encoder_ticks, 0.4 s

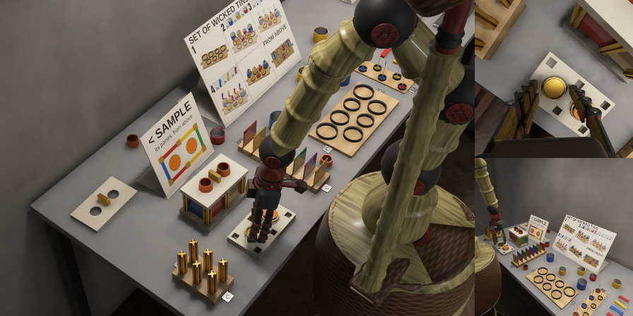R joints -33 -11 47 125 8 11 -21, 304 185 56, 9 9 -99, 71 -70 0, 56. Torso joints 257. Base. Camera -300 985 1398, 44 -52 -74, -75 -66 2
1676,1925,2587,3473,2142,2175,1810,56,257,0,0,2048

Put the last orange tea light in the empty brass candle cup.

1724,1858,2485,3504,2097,2313,1853,56,257,0,0,2048
